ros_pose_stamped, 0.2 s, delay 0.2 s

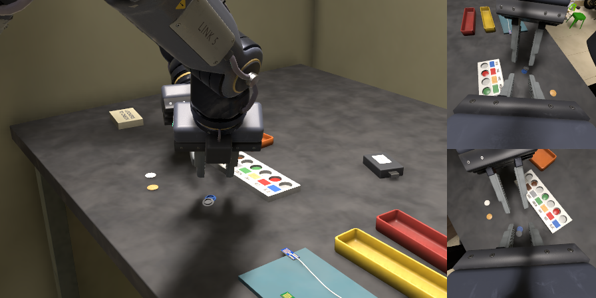R 487 -51 53, 14 52 -84, 94 -33 -5, 30. L 497 5 50, -13 -79 -59, -99 16 1, 30. Camera 237 -725 393, 33 85 -40, 93 -38 -3
right_pose: {position: {x: 0.4869, y: -0.0510, z: 0.0535}, orientation: {x: -0.786, y: -0.551, z: -0.213, w: 0.180}}
right_gripper: {position: 0.0300}
left_pose: {position: {x: 0.4969, y: 0.0046, z: 0.0497}, orientation: {x: 0.580, y: -0.679, z: 0.290, w: 0.344}}
left_gripper: {position: 0.0300}

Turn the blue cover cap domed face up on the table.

right_pose: {position: {x: 0.4818, y: -0.0488, z: 0.0365}, orientation: {x: -0.799, y: -0.477, z: -0.310, w: 0.192}}
left_pose: {position: {x: 0.5042, y: 0.0503, z: 0.0873}, orientation: {x: 0.618, y: -0.723, z: 0.198, w: 0.237}}
